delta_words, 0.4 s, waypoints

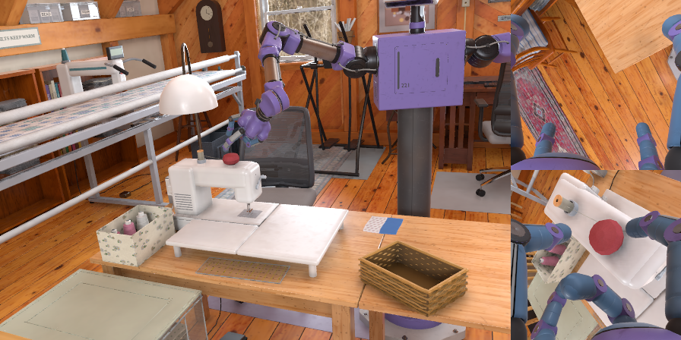R -113 474 1760, -58 66 47, 51 75 -43, 9, tips 0 -55 179, 63 0 179, 0 -26 114, -63 0 179. L 1012 298 1551, -8 91 -40, -98 0 22, 195, tips 0 110 179, 110 0 179, 0 -110 179, -110 0 179. Camera 856, -3 32 95, 100 9 0

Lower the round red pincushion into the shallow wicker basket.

R left 4 up 1 away 9 tipaway 1 cw 3 close 1t500500500i500500500m500500500r500500500 L right 0 tipaway 0
